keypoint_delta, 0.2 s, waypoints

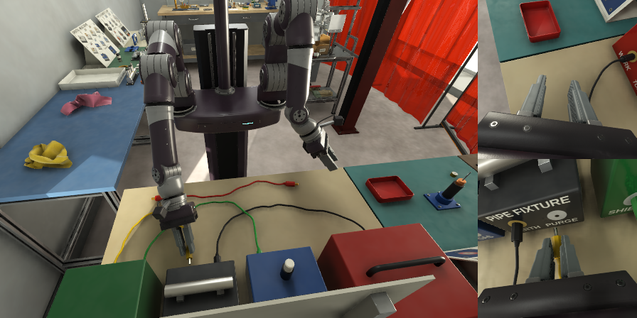R -146 611 288, 25 72 -65, -97 17 -19, 15. L 319 530 552, 64 74 -22, -32 -1 -95, 36. Base. Camera 1538, 0 68 73, 100 0 0

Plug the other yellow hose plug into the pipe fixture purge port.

R503503493479504494507499502 L500500500499500500500500499 B501500500
